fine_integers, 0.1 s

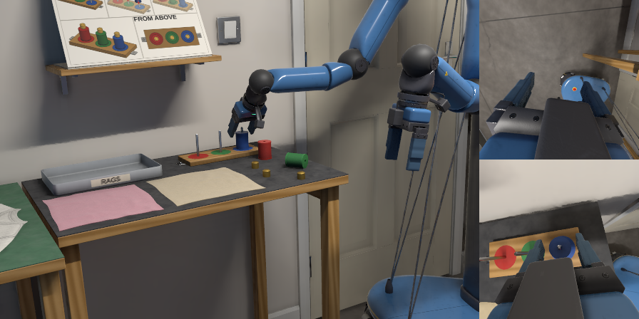R 631 -259 76, 18 -62 -77, -96 -28 0, 64. L 394 390 113, 17 0 -99, 0 -100 0, 94. Base. Camera 1010 1593 474, -19 -95 -25, -98 21 -5
63077,-25889,7554,20961,-15762,7627,6417,39392,39000,11297,-31293,-49,-2660,9400,0,0,0

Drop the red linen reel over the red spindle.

62946,-25752,7721,20958,-15762,7624,6417,39388,39006,11298,-31294,-49,-2662,9400,0,0,0
